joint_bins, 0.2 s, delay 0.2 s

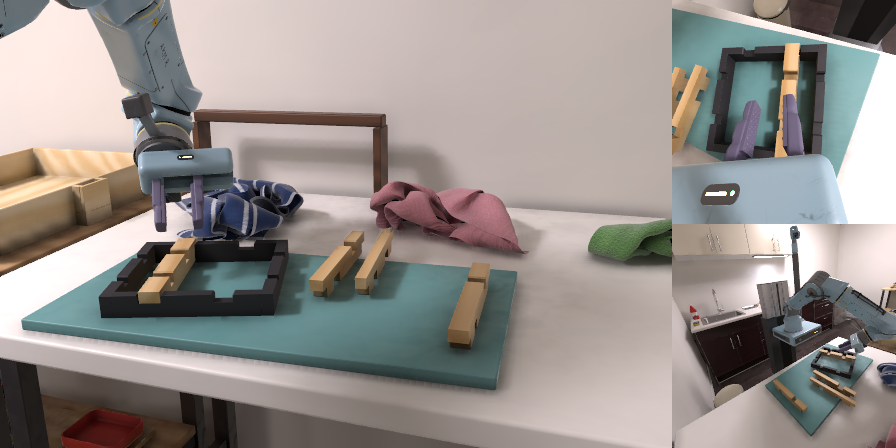R joints 21 61 37 79 -99 139 -59, 538 -98 82, -70 -43 -57, -52 85 1, 28. Torso joints 499. Camera -95 -532 294, 90 33 -29, 34 -94 -3

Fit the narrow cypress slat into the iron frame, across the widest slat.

129 123 130 141 120 110 124 98 128
